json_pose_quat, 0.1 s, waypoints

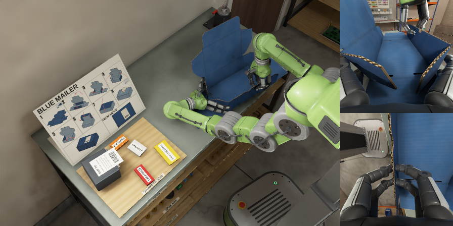R 440 -62 61, -16 -1 -99, 99 4 -16, 0, tips 19 -9 143, 18 5 141, -18 5 140, -18 -8 143. L 521 114 38, -2 -98 -18, -100 3 -5, 126, tips 19 101 128, 18 -101 130, -18 -82 142, -18 101 130. Base. Camera -193 823 1338, 47 -29 -83, -53 -85 0
{"right": {"position": [0.440, -0.062, 0.061], "rotation": [0.055, -0.690, -0.719, 0.058], "gripper": 0.000, "thumb": [0.019, -0.009, 0.143], "index": [0.018, 0.005, 0.141], "middle": [-0.018, 0.005, 0.140], "ring": [-0.018, -0.008, 0.143]}, "left": {"position": [0.521, 0.114, 0.038], "rotation": [0.445, 0.522, -0.562, 0.463], "gripper": 0.126, "thumb": [0.019, 0.101, 0.128], "index": [0.018, -0.101, 0.130], "middle": [-0.018, -0.082, 0.142], "ring": [-0.018, 0.101, 0.130]}, "base": [0.000, 0.000, 0.000]}

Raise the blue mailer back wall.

{"right": {"position": [0.440, -0.061, 0.062], "rotation": [0.056, -0.692, -0.717, 0.061], "thumb": [0.019, 0.004, 0.135], "index": [0.018, -0.005, 0.137], "middle": [-0.018, -0.012, 0.130], "ring": [-0.018, 0.011, 0.132]}, "left": {"position": [0.506, 0.113, 0.038], "rotation": [0.429, 0.544, -0.540, 0.478], "thumb": [0.019, 0.096, 0.130], "index": [0.018, -0.096, 0.133], "middle": [-0.018, -0.074, 0.145], "ring": [-0.018, 0.096, 0.134]}}
